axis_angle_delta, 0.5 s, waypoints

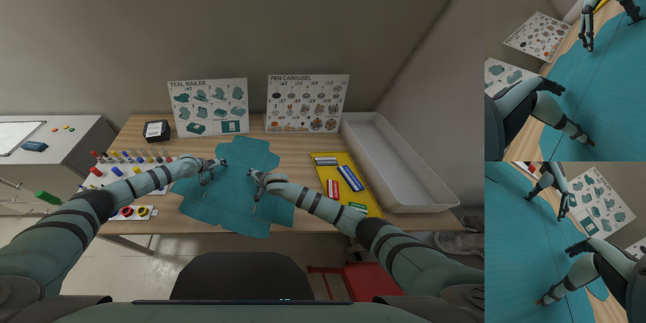R 478 -53 19, 14 8 -99, 88 45 16, 81, tips 12 -10 103, 18 89 104, 3 90 105. L 538 115 19, 12 -11 -99, -72 67 -17, 81, tips 12 11 103, 18 -89 104, 3 -90 105. Base. Head 0 49. Camera 89 0 665, 62 0 -78, 0 -100 0

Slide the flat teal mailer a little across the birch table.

right position: -0.7 -2.8 -0.5; rotation: 0.01 -0.05 1.00 11.6; thumb: 0.2 -0.1 0.0; index: 0.0 0.0 0.0
left position: -4.4 -1.9 -0.4; rotation: -0.05 -0.03 1.00 11.8; thumb: 0.2 0.0 0.0; middle: 0.0 0.0 0.0
base: 0.0 0.0 0.0
